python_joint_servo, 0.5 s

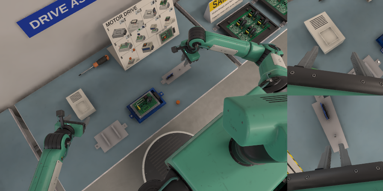R joints 26 51 -35 121 -121 102 -31, 465 -289 103, 3 5 -100, 98 -21 2, 20. L joints 63 78 -86 117 -100 33 -8, 534 325 133, 44 -46 -77, -71 -70 1, 79. Torso joints 734. Base. Camera 174 228 1064, 27 -22 -94, -62 -79 1
right.servo_j([0.450, 0.886, -0.604, 2.115, -2.110, 1.777, -0.536])
right.gripper.move(0.020)
left.servo_j([1.096, 1.365, -1.495, 2.047, -1.748, 0.580, -0.134])
left.gripper.move(0.079)
torso.move(0.734)
base.move(0.000, 0.000, 0.000)

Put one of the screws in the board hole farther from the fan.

right.servo_j([0.436, 0.834, -0.701, 2.026, -2.213, 1.742, -0.558])
left.servo_j([1.095, 1.365, -1.496, 2.047, -1.747, 0.578, -0.135])
